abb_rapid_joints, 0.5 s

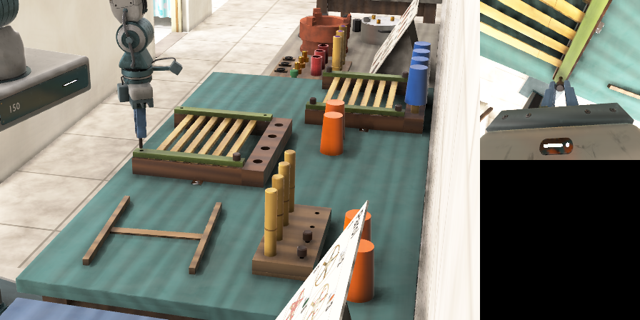R joints -10 35 3 134 -5 11 -25, 403 80 881, 0 1 -100, 68 -73 -1, 17. Torso joints 600. Base. Camera 1368 -1343 1542, -41 82 -40, 89 45 0
MoveAbsJ [-10.0,35.2,3.0,134.0,-5.3,10.9,-25.0], vmax, fine, tool0;
g_MoveTo 16.6;
Set_torso [600.2];
Set_base [0.0,0.0,0.0];

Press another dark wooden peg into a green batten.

MoveAbsJ [-10.1,36.8,2.8,133.5,-5.4,9.8,-25.0], vmax, fine, tool0;
g_MoveTo 0.0;
